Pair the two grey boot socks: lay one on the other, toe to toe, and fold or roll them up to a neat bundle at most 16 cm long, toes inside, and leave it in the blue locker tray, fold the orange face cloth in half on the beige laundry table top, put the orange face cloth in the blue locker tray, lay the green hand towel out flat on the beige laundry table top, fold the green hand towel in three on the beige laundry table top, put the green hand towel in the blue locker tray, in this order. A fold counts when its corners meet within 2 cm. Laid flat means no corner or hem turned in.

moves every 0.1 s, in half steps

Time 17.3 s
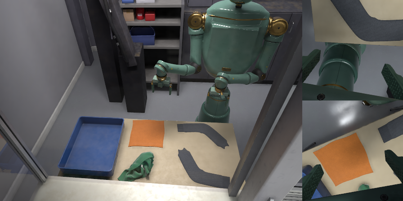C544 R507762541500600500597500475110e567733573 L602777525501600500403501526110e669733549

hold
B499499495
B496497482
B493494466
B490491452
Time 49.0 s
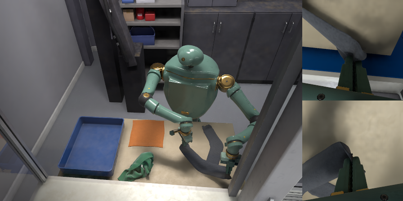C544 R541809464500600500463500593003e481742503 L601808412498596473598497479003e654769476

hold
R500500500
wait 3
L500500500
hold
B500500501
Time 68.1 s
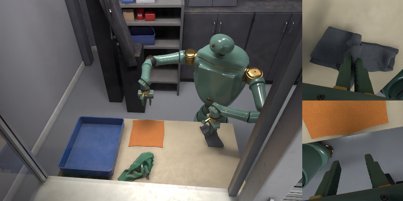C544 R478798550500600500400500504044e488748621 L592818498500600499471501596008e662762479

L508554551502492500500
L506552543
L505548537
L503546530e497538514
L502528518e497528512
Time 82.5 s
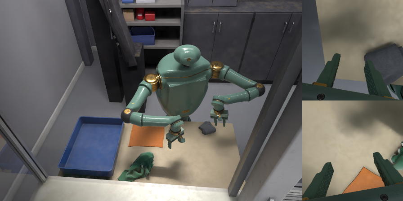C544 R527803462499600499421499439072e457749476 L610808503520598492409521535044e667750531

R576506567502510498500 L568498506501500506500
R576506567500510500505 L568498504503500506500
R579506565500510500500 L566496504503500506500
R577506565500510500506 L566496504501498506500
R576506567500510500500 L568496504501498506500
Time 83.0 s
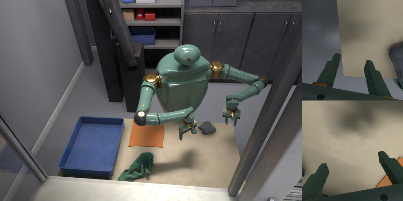C544 R549805480499600500415499447089e478748469 L629807504513599495407514535044e678751551

R577506565500510498506 L568496506501500506500
R577508565502510498500 L566496506501500506500
R577510565502510498505 L566496504503500506500
R575516563500510500500 L566496504503500506500
R573522563500510500505 L564494504501500506500
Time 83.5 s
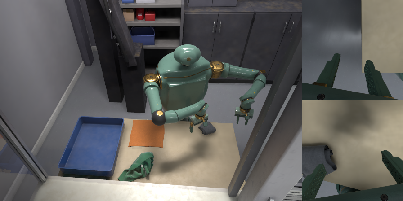C544 R570809497499600500411499455100e504748470 L647806505506600498407507535044e683749567

R573528563500510498500 L562492505501500506500
R573532561500510498505 L562492505502500504500
R571536558500510498500 L560492503502500504500
R565536556500508498500 L556490505501500506500
R539522534500504498500 L534494503
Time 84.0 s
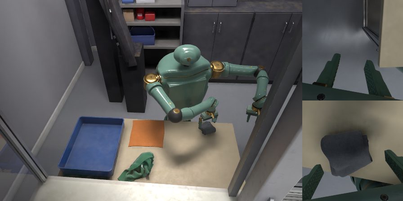C544 R590818514499600500407499464110e528753479 L664804506500600499407500536044e684747576

R511506511 L510498501
hold
L498498500
R500500500
hold
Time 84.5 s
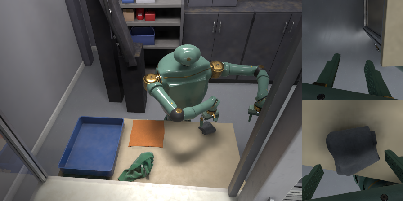C544 R592819515500600500407500464110e529754480 L666804506500600499407500535044e684747576

hold
R500500498 L498500502
Re500508500
hold
hold
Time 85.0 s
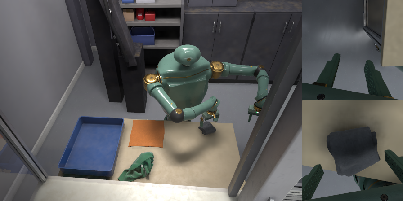C544 R592819515500600500407500464110e529755480 L666804506500600499406500535044e684747577

L500498500
R500516498
R501544494500498500500
R499560490500496500500 L500500500502500500500
R499562490
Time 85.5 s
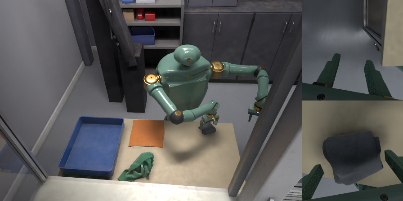C544 R592827513500600500407500463110e529761481 L666804506500600500407500535044e684747576

R499550492
R500536496498498498500
R500520500
R498508502500500500500
hold
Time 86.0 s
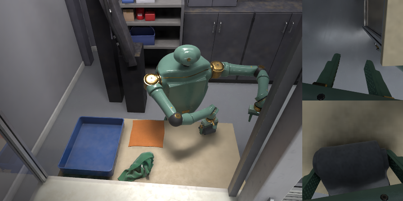C544 R592836512500600500408500462110e528767483 L666804506500600500406500535044e684747576

hold
R500502500500500500482
hold
R502500500500500498506
hold
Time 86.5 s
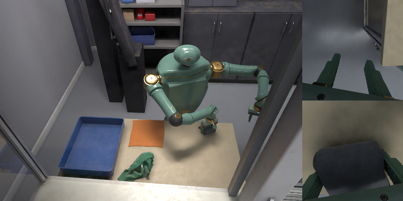C544 R592836512500600499408499462096e528767483 L666804506500600500406500535044e684747576

hold
hold
hold
R498498502500500500469
hold
hold
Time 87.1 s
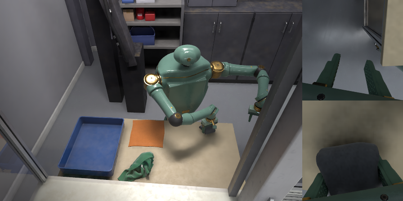C544 R592836512500600500408500462067e528767483 L666804506500600500406500535044e684747576

R500500500500500500497
hold
hold
R500498500500500500490
R500498500500500500490
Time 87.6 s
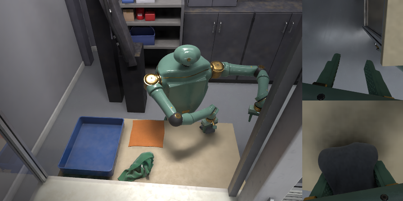C544 R592836512500600500408500462055e528767483 L666804506500600500406500535044e684747576

R500498500500500500490
R500498502500500500490
R498500502500500500494
R498500500
hold
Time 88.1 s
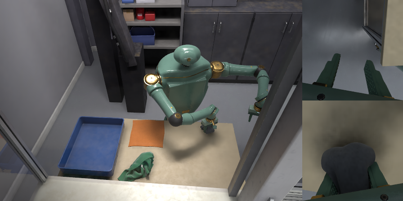C544 R592836512500600500408500462041e528767483 L666804506500600500406500535044e684747576

R500498500500500500490
R500498502500500500490
R500500502500500500490
R500500500500500500490
R498500500500500500490
